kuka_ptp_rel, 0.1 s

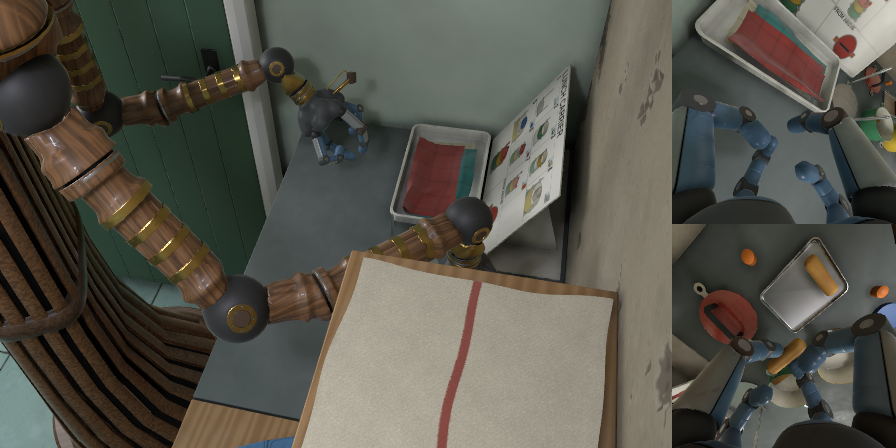R joints 52 39 -64 78 35 -97 -149, 704 -401 907, -1 0 -100, -94 35 1, 19, tips 0 -15 177, 34 0 132, 0 24 180, -34 0 132. L joints -30 -5 27 107 27 -68 138, 651 114 906, 52 -42 -74, 53 -52 67, 27, tips 0 20 172, 34 0 132, 0 -27 179, -34 0 132. Torso joints 540. Base. Camera 323 -1169 2155, 13 65 -75, 96 -27 -6

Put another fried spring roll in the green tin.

R: PTP_REL {A1 0.34, A2 -1.46, A3 -0.76, A4 2.44, A5 -0.95, A6 -1.04, A7 1.45}
R: GRIP(16.0)
L: GRIP(28.1)
L: SET_thumb({thumb_x 0.0, thumb_y -1.2, thumb_z -1.3})
